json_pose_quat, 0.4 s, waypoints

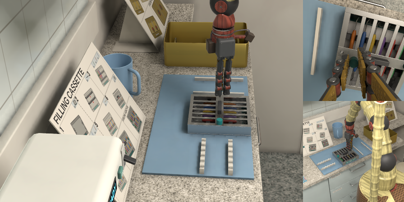R 570 -271 93, 0 1 -100, -2 100 1, 16. Camera 934 1060 884, -9 -85 -52, -99 13 -4
{"arm": {"position": [0.570, -0.271, 0.093], "rotation": [0.000, -0.008, 1.000, 0.005], "gripper": 0.016}}

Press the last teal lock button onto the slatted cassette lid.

{"arm": {"position": [0.560, -0.297, 0.081], "rotation": [0.002, -0.002, 1.000, 0.001], "gripper": 0.000}}
